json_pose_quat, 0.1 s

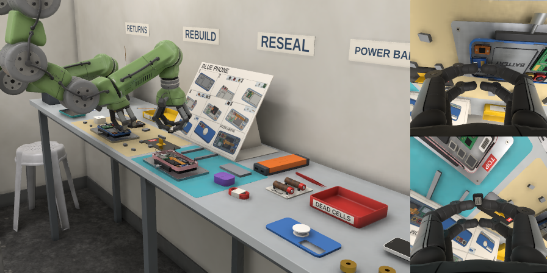R 496 -183 83, 11 9 -99, -64 77 0, 11, tips 18 -13 131, 18 14 131, -18 7 129, -18 -8 129. L 450 76 28, 25 -10 -96, 1 99 -10, 3, tips 18 10 129, 18 -9 128, -18 -10 130, -18 10 130. Base. Camera -260 -1421 485, 56 78 -28, 81 -58 0
{"right": {"position": [0.496, -0.183, 0.083], "rotation": [0.067, -0.337, 0.939, 0.023], "gripper": 0.011, "thumb": [0.018, -0.013, 0.131], "index": [0.018, 0.014, 0.131], "middle": [-0.018, 0.007, 0.129], "ring": [-0.018, -0.008, 0.129]}, "left": {"position": [0.450, 0.076, 0.028], "rotation": [0.124, -0.001, 0.991, -0.050], "gripper": 0.003, "thumb": [0.018, 0.010, 0.129], "index": [0.018, -0.009, 0.128], "middle": [-0.018, -0.010, 0.130], "ring": [-0.018, 0.010, 0.130]}, "base": [0.000, 0.000, 0.000]}

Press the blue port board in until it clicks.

{"right": {"gripper": 0.000, "thumb": [0.018, -0.009, 0.129], "index": [0.016, 0.007, 0.128], "ring": [-0.018, -0.008, 0.128]}, "left": {"position": [0.449, 0.075, 0.014], "rotation": [0.123, -0.001, 0.991, -0.050], "gripper": 0.008, "thumb": [0.018, 0.012, 0.131], "index": [0.018, -0.011, 0.131], "middle": [-0.018, -0.012, 0.131], "ring": [-0.018, 0.012, 0.131]}}
